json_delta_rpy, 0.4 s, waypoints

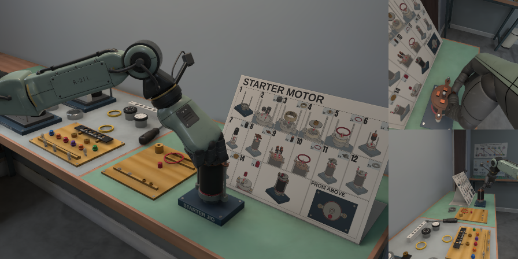R 702 93 143, 9 41 -91, 73 -64 -22, 0, tips 22 44 128, 25 67 131, 8 54 76, -14 51 68. Base. Camera 764 -689 580, -10 90 -42, 99 11 -1

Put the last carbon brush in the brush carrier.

{"arm": {"position": {"x": 1.5, "y": -0.2, "z": 0.4}, "rotation": {"roll": -18.3, "pitch": 13.1, "yaw": 3.7}, "thumb": {"thumb_x": 1.2, "thumb_y": 7.9, "thumb_z": -3.6}, "index": {"index_x": 1.4, "index_y": -7.1, "index_z": -3.8}, "middle": {"middle_x": 0.0, "middle_y": -0.5, "middle_z": 0.2}, "ring": {"ring_x": 0.0, "ring_y": -0.3, "ring_z": 0.4}}, "base": {"forward": 0.1, "left": 0.0, "turn_left": 0.0}}
